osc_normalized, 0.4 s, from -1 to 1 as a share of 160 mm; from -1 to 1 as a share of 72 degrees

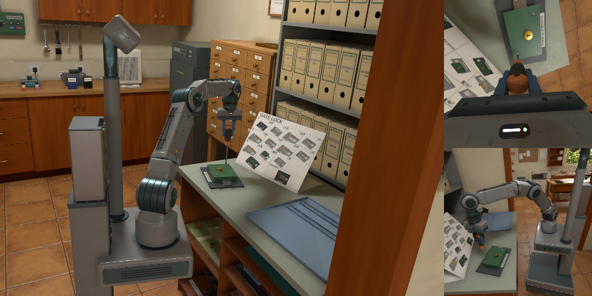R 435 502 205, 0 1 -100, -100 10 0, 32. Base. Camera -32 -1118 750, 25 91 -35, 97 -24 7

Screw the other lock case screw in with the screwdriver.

[0.005, 0.002, -0.001, 0.002, -0.001, -0.116, 0.60, 0.000, 0.000, 0.000]
